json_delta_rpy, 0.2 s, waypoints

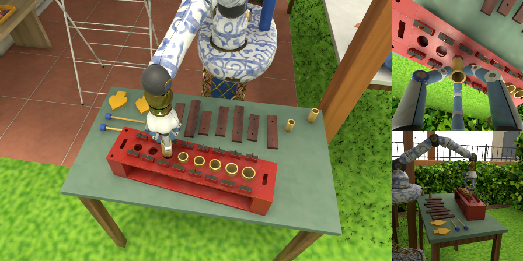R 613 -151 199, 0 0 -100, 13 99 0, 27, tips 0 -21 146, 19 11 146, -18 11 146. Base. Camera 1091 16 901, -60 -9 -79, -15 99 0

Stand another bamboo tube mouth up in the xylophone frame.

{"arm": {"position": {"x": -0.9, "y": -0.5, "z": -21.5}, "rotation": {"roll": 0.2, "pitch": 0.0, "yaw": -0.4}, "grip": 0.08, "thumb": {"thumb_x": 0.0, "thumb_y": 8.3, "thumb_z": -3.6}, "index": {"index_x": -11.9, "index_y": -6.1, "index_z": -5.7}, "middle": {"middle_x": 11.7, "middle_y": -5.6, "middle_z": -5.1}}, "base": {"forward": 0.3, "left": 0.2, "turn_left": 0.0}}
